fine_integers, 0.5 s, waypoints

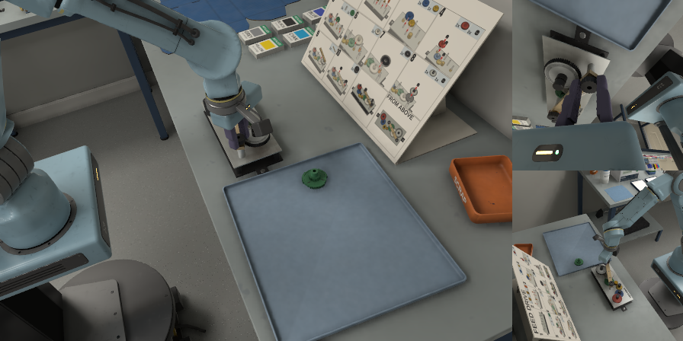R 502 -123 83, 1 0 -100, -83 -56 -1, 23. Base. Camera 396 -674 589, 16 67 -73, 92 -36 -12
50180,-12257,8328,-27682,14795,-96,2323,0,0,0

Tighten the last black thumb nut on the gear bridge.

50159,-11139,8318,-16019,26998,-72,1364,-1,0,1
